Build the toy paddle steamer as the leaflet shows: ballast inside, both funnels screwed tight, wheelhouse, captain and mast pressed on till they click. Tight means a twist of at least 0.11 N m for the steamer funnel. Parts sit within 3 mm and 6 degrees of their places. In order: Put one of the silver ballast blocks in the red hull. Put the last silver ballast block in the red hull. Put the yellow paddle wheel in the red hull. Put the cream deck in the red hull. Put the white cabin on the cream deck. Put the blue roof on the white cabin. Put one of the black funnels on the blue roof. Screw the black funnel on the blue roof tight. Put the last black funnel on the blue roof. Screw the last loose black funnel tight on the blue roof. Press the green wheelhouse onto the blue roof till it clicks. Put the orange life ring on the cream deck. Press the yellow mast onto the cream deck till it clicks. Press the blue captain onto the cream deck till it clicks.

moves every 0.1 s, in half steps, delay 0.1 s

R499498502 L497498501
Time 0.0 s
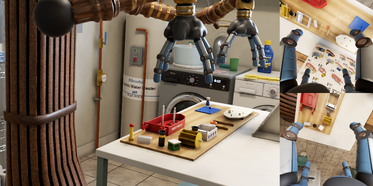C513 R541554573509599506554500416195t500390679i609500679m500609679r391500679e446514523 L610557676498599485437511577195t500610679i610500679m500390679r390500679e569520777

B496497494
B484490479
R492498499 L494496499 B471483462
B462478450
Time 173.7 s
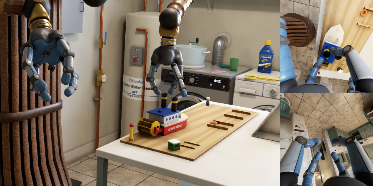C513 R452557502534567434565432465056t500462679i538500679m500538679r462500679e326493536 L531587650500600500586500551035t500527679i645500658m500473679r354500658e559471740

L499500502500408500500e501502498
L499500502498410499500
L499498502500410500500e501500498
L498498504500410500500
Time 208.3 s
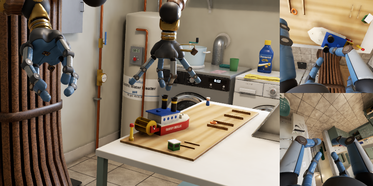C513 R452557502534567434565432465056t500462679i538500679m500538679r462500679e326493536 L532581650500600500534500406035t500528679i645500659m501472679r357500661e556461739

Li501500499
Li503500497
L498498504r498500498
L500498496t500505500m499495500
L504500477500498500500t500506500
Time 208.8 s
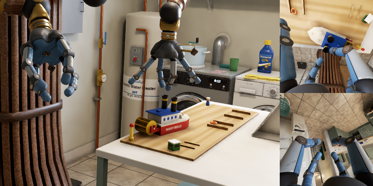C513 R452557502534567434565432465056t500462679i538500679m500538679r462500679e326493536 L532581650500600500535500406035t500528679i644500660m501472679r356500659e556461739

L504504456500494500500m500495500r497500497
L505510436500492500500e506522437
L507518422500490500500e505530421
L508526409500488500500e503538411
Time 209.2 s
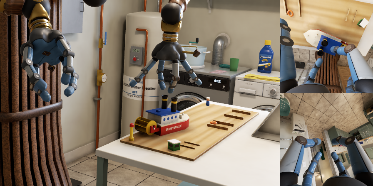C513 R452557503534567434565432465056t500462679i538500679m500538679r462500679e326493536 L533582642500600500537500407046t500533679i643500660m500468679r356500660e557464730

L508532399498488499500e499546405
L509538397498488499500e493550403
L510542399498486499500e488552405
L509546401497486497500e483554407
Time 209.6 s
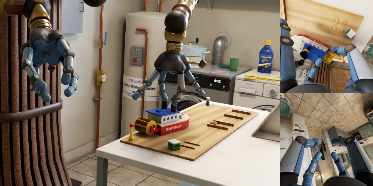C513 R452557502534567434565432465056t500462679i538500679m500538679r462500679e326493536 L535589618499600501547502412047t500533679i643500660m500467679r356500660e557474709

L508548405497488497500e480558414
L507548416496490498500e477560419
L507546431496492498500e476550432
L505544445496494498500
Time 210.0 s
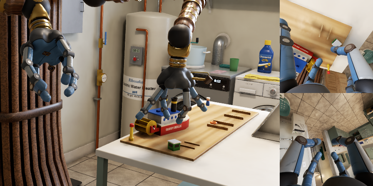C513 R452557502534567434565432465056t500462679i538500679m500538679r462500679e326493536 L537599599499600501554502416047t500533679i643500660m500467679r356500660e552486690

L505538460496494498500
L504530477
L500522491
L501510498
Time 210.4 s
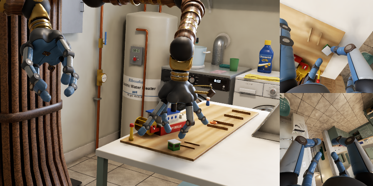C513 R452557502534567434565432465056t500462679i538500679m500538679r462500679e326493536 L538609587499600501558501419047t500533679i643500660m500467679r356500660e549495681

hold
hold
hold
hold
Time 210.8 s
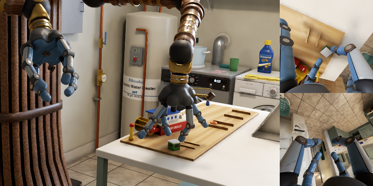C513 R452557502534567434565432465056t500462679i538500679m500538679r462500679e326493536 L538611586500600500558500419047t500533679i643500660m500467679r356500660e548496681

L499510502501500498500
L501520503
L498526504e493516490
L498524504e493512490
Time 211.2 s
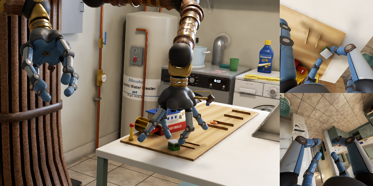C513 R452557502534567434565432465056t500462679i538500679m500538679r462500679e326493536 L538614586500600500558500419047t500533679i643500660m500467679r356500660e548498680

L499520502
L499514502
L500506504
L500500504
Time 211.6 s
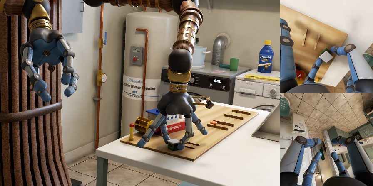C513 R452557502534567434565432465056t500462679i538500679m500538679r462500679e326493536 L538618586500600500558500419047t500533679i643500660m500467679r356500660e547500679

hold
hold
L499498502t500494500i503500498m500505500r498500498
hold
Lt500494500m500505500
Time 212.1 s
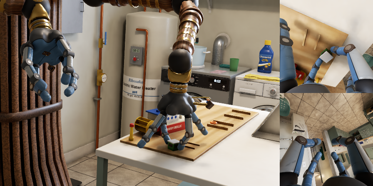C513 R452557502534567434565432465056t500462679i538500679m500538679r462500679e326493536 L538618586500600500558500419042t500531679i644500659m500469679r357500660e547500679

Lt500494500m500505500
Lt500494500m500505500
Lt500494500m500505500
Lt500494500m500506500
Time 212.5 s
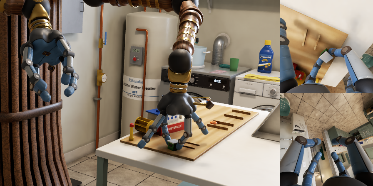C513 R452557502534567434565432465056t500462679i538500679m500538679r462500679e326493536 L538618586500600500558500419031t500524679i646500658m500474679r357500661e547500679

Lt500498499m500502499
Lt500494496i497500503m500510495r498500498
Lt500489493i493500506m500517490r502500502
Lt500485492i492500506m500521488r506500505
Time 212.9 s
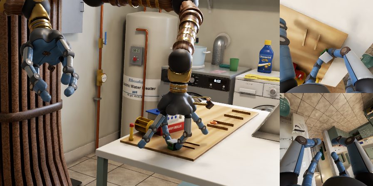C513 R452557502534567434565432465056t500462679i538500679m500538679r462500679e326493536 L538618586500600500558500419025t500521679i645500659m500476679r358500661e547500679

Lt500486492i492500506r508500506
Li492500506r509500506
Li492500505r507500505
Li492500505r508500505
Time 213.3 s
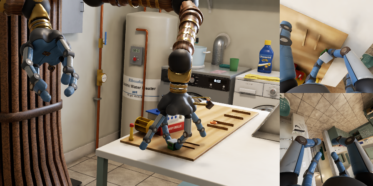C513 R452557502534567434565432465056t500462679i538500679m500538679r462500679e326493536 L538618586500600500558500419024t500520678i635500666m500477678r367500668e547500679

Lt500487493i492500505r508500505
Li492500505
Li492500505r505500503
Li491500504r504500502
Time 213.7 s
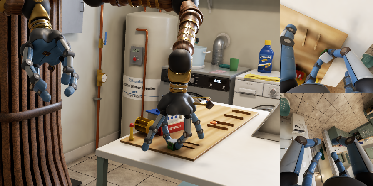C513 R452557502534567434565432465056t500462679i538500679m500538679r462500679e326493536 L538618586500600500558500419024t500520678i625500672m500477678r375500673e547500679

hold
Li494500503m500521489r503500501
Lr503500501
hold
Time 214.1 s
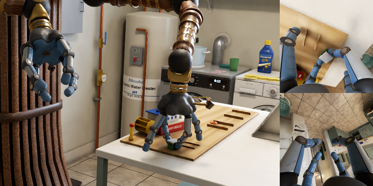C513 R452557502534567434565432465056t500462679i538500679m500538679r462500679e326493536 L538618586500600500558500419024t500520678i617500676m500477679r380500675e547500679

Lr504500502
L498488504
L498470504
L497454512
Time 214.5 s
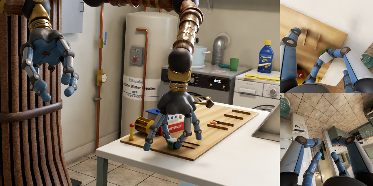C513 R452557502534567434565432465056t500462679i538500679m500538679r462500679e326493536 L538617586500600500558500419024t500520678i615500677m500477679r384500677e547500679

L493442530500498500500
L487432553500496500500e519446539
L482428573500494500500e523434556
L479430585499492502500e522434567
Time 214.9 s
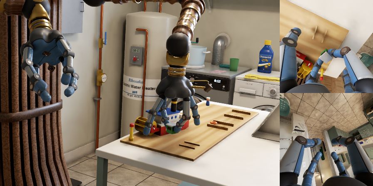C513 R452557502534567434565432465056t500462679i538500679m500538679r462500679e326493536 L536604594501600500560499420024t500520678i615500677m500477679r384500677e551490686

L476434592501492503500e519440570
L475440599503492503500e515446573
L474450602503492503500e511446577
L474464600501492503500
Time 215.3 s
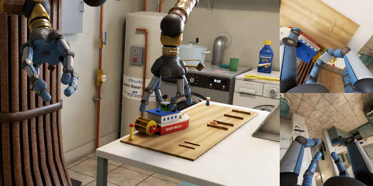C513 R452557502534567434565432465056t500462679i538500679m500538679r462500679e326493536 L531590614501600499565499424024t500520678i615500677m500477679r384500677e555475703

L475482594502492501500
L480508579502492501500
L486534555e507514523
L490542531503498503500e505520502
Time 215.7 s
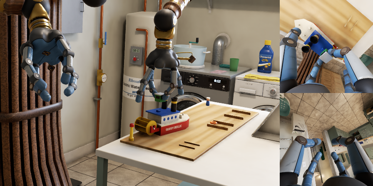C513 R452557503534567434565432465056t500462679i538500679m500538679r462500679e326493536 L527587631501600499569499428024t500520678i615500677m500477679r384500677e557468719

L496538514
L498524504
L498510504
hold
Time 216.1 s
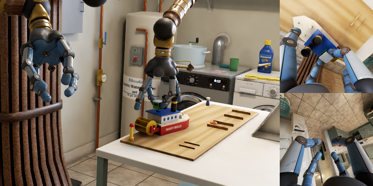C513 R452557502534567434565432465056t500462679i538500679m500538679r462500679e326493536 L526596635500600500570501428024t500520678i615500677m500477679r384500677e558472719

hold
hold
hold
hold
L501500503498500499500
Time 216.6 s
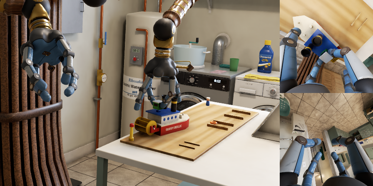C513 R452557502534567434565432465056t500462679i538500679m500538679r462500679e326493536 L526596635500600500570501428024t500520678i615500677m500477679r384500677e558472719

hold
L498502504499498497500
L498506504
L499508502500500500500
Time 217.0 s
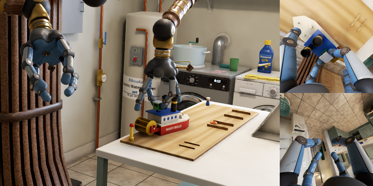C513 R452557503534567434565432465056t500462679i538500679m500538679r462500679e326493536 L526597635501600500570499429024t500520678i615500677m500477679r384500677e558472719

L499508502
L501508503
L500508504
L498506504
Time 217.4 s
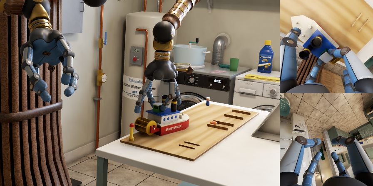C513 R452557502534567434565432465056t500462679i538500679m500538679r462500679e326493536 L526599635500600500570500429024t500520678i615500677m500477679r384500677e558474718

L498506504
hold
L499498502
hold
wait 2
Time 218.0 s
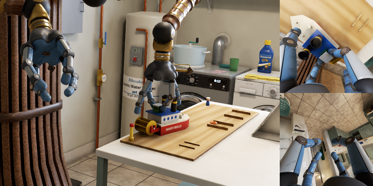C513 R452557502534567434565432465056t500462679i538500679m500538679r462500679e326493536 L526599635500600500570500429024t500521678i615500677m500477678r384500677e558475718

L500500504
hold
Lt500489495m500517491
Lt500496498m500507497
L498498504t500501500m500499500
hold
Lt500501500m500498500
Lt500502500m500498500
Lt500506500i504500498m500495500r496500498
Lt500508499i517500491m500494500r483500491
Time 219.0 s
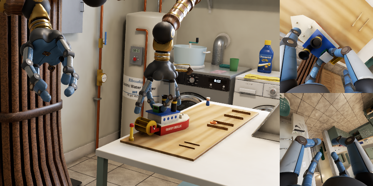C513 R452557502534567434565432465056t500462679i538500679m500538679r462500679e326493536 L526599635500600500570500429030t500524679i615500677m500474679r384500677e558474718

Lt500506500i517500491m500496500r479500488
Li517500490r480500486
Li514500489r486500489
L501498503i512500491
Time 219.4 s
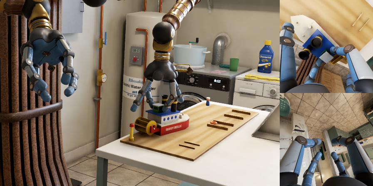C513 R452557502534567434565432465056t500462679i538500679m500538679r462500679e326493536 L526599635500600500570500429041t500531679i632500669m500470679r365500666e558474718

Li509500492r493500495
Li506500495
L499496502
L498482504i505500496
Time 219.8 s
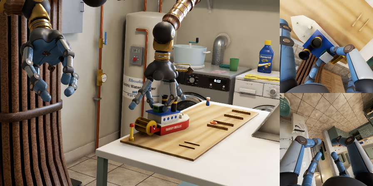C513 R452557502534567434565432465056t500462679i538500679m500538679r462500679e326493536 L526599635500600500570500429042t500531679i643500661m500470679r355500658e558474718

L498464504i504500496r499500499
L499456502i502500498
L498458504e495472506
L498472504r498500498
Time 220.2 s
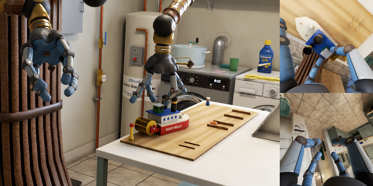C513 R452557502534567434565432465056t500462679i538500679m500538679r462500679e326493536 L526593635501600500570499429042t500531679i646500657m500470679r356500659e558471720

hold
hold
L499500502
Lr497500497
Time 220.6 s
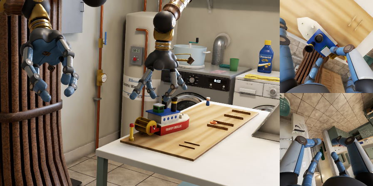C513 R452557502534567434565432465056t500462679i538500679m500538679r462500679e326493536 L526589635501600500570499429042t500531679i646500657m500470679r356500660e557468721

L498492504
L498480504
L499478502
L499486502
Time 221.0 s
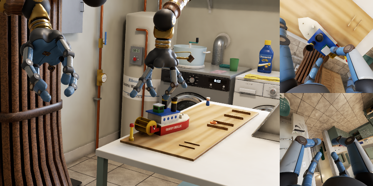C513 R452557502534567434565432465056t500462679i538500679m500538679r462500679e326493536 L526587635501600500570499429042t500531679i646500657m500470679r356500660e557467721

hold
hold
Lm500499500
Lt500509503m500490503
Lt500534507m500466507
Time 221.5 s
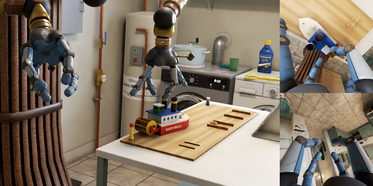C513 R452557502534567434565432465056t500462679i538500679m500538679r462500679e326493536 L526586635500600500570500429042t500531679i646500657m500469679r356500660e557466722

Lt500559505m500440505
Lt500563498m500433497
Lt500544493m500451493
Lt500525493m500474493
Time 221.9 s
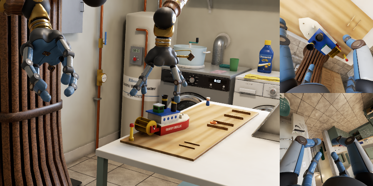C513 R452557502534567434565432465056t500462679i538500679m500538679r462500679e326493536 L526586635500600500570500429169t500595684i646500657m500407684r356500660e557466722

hold
hold
hold
Lt500499500
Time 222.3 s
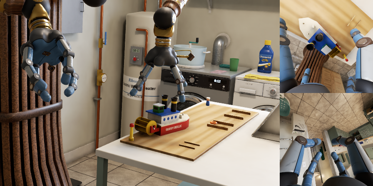C513 R452557502534567434565432465056t500462679i538500679m500538679r462500679e326493536 L526586635500600500570500429195t500611679i646500657m500391679r356500660e557466722

L500498504500498500500t500493500m500502500r498500498
L509494509500488500500t500488500m500508500
L520490514500472500500t500488500m500512500
L531488523498456499500t500490500m500511500r497500497e499490526
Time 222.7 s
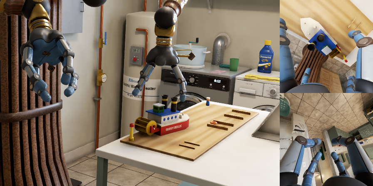C513 R452557502534567434565432465056t500462679i538500679m500538679r462500679e326493536 L527585636501600500575500434186t500602679i646500657m500396679r357500660e557466723

L540486529498442499500t500493500m500511500e498484534
L549486533499428502500t500495500m500511500e497488536
L554490535499420502500t500495500m500511500e502504549
L560492538500416500500t500494500m500511500e507526553
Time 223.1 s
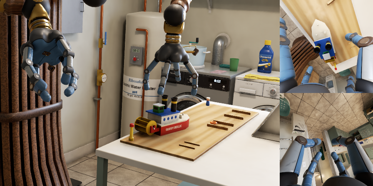C513 R452557503534567434565432465056t500462679i538500679m500538679r462500679e326493536 L537582642500600499597500477163t500593679i646500657m500410679r358500661e556462730

L560496538500416500500t500493500m500511500e505522548
L560500538500416500500t500492500m500512500e499506537
L560504538500414500500t500492500m500512500e497498531
L560506538500414500500t500492500m500512500e497498527
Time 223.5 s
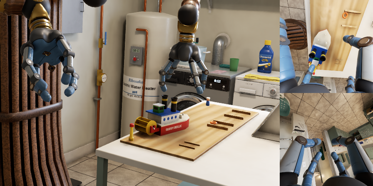C513 R452557503534567434565432465056t500462679i538500679m500538679r462500679e326493536 L551582649500600500591500542140t500584679i646500657m500424679r358500661e557465742

L560508538500416500500t500492500m500512500e497500525
L560514538500416500500t500492500m500512500e498504523
L560516538500416500500t500492500m500512500e499506517
L559520540500416500500t500491500m500512500e500508515
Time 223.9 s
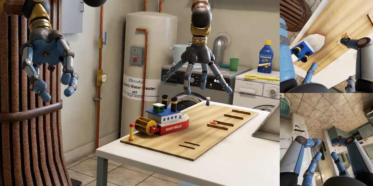C513 R452557502534567434565432465056t500462679i538500679m500538679r462500679e326493536 L564585657500600500545500589116t500574679i646500657m500438679r358500661e556464749

L559526540501414498500t500489500m500512500e501510512
L558534537501414498500t500488500m500513498e504520511
L558540537500416500500t500488500m500513493e506526507
L556552536500422500500t500488500m500512489e507534503
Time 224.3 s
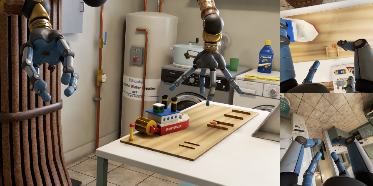C513 R452557502534567434565432465056t500462679i538500679m500538679r462500679e326493536 L577592665500600500480500598088t500560679i646500657m500453678r358500661e556467752

L550564531499430497500t500488500m500511487e510542498
L533568524499450497500t500488495m500510490e510544492
L518564515501472498500t500488490m500504494e510544487
L507552508501488498500t500489488m500504498e508538486
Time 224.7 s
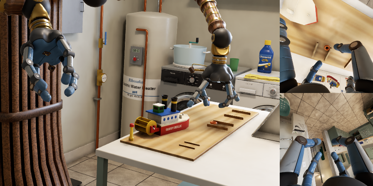C513 R452557503534567434565432465056t500462679i538500679m500538679r462500679e326493536 L587606671499600500438499579058t500545676i646500657m500467664r358500661e558475752

L501540503t500488489e506532492
L497520501t500493498i499500501m500505498r497500497e503518493
L498506504t500503503i500500499m500501500r496500496e502508496
Lt500502500i500500499e501504498
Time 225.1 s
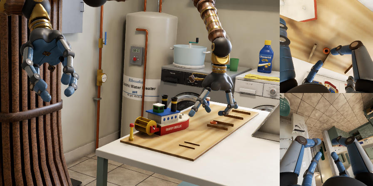C513 R452557502534567434565432465056t500462679i538500679m500538679r462500679e326493536 L588613671500600501436499577043t500532665i646500658m500470663r358500661e559481751

Lt500498495i501500499
Lt500495495
Li499500501m500504498r497500497
Lt500501500i499500501m500499500r496500496
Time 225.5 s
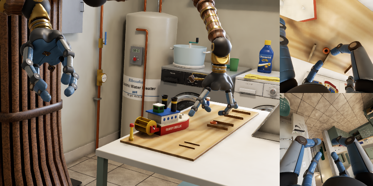C513 R452557503534567434565432465056t500462679i538500679m500538679r462500679e326493536 L588613671500600501436500577043t500532663i647500657m500470663r358500661e559481751

Lt500501500m500501499
L497500501t500497497i496500503m500505497r498500498
L497514501t500494496i492500506m500510494r502500502
L497530501497500501500t500493496i492500506m500510495r506500504
L499540502t500502502i503500498m500494503r495500496
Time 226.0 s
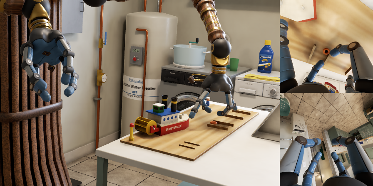C513 R452557503534567434565432465056t500462679i538500679m500538679r462500679e326493536 L587614671500600501436500577034t500529661i642500660m500475659r361500664e559482751

L499542502t500504503i507500495r493500494
L497534501r491500492
L497524501m500496502e502532496
L499512502r496500496e500522500
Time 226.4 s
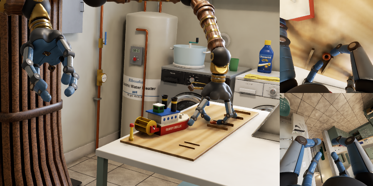C513 R452557503534567434565432465056t500462679i538500679m500538679r462500679e326493536 L587623671499600500436500577040t500531662i646500658m500471662r357500660e560489750

Lr497500497e501514498
Lt500500501r497500497
hold
Lr497500497
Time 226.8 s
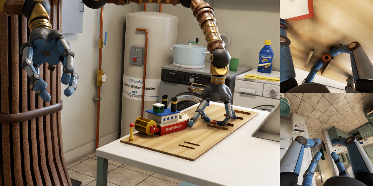C513 R452557503534567434565432465056t500462679i538500679m500538679r462500679e326494536 L588625671500600500436500577041t500531663i646500657m500470662r359500662e560492751

Lt500498500m500502500r495500495
Lt500495500m500504500
Lm500505500
Lt500495500m500505500
L499502502t500496500m500505500
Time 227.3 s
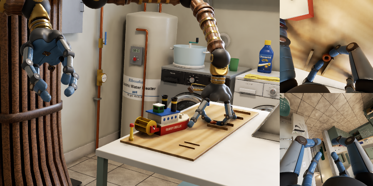C513 R452557502534567434565432465056t500462679i538500679m500538679r462500679e326494536 L587625671500600500436500577033t500526663i646500657m500473662r359500662e560492751

Lt500496500m500505500
Lt500496501m500504501
Lt500501500m499500500
Lt500499499i497500503m500503498r496500497
Lt500498498i493500506m500504497r501500501
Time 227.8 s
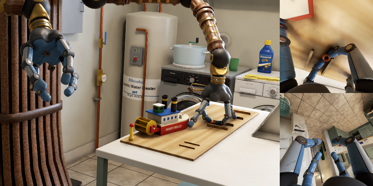C513 R452557502534567434565432465056t500462679i538500679m500538679r462500679e326494536 L588625671500600500436500577025t500522663i646500657m500477663r359500662e560492751

Li493500506r504500503
Li492500506m500504498r507500506
Li492500506r507500506
Li492500506r508500506
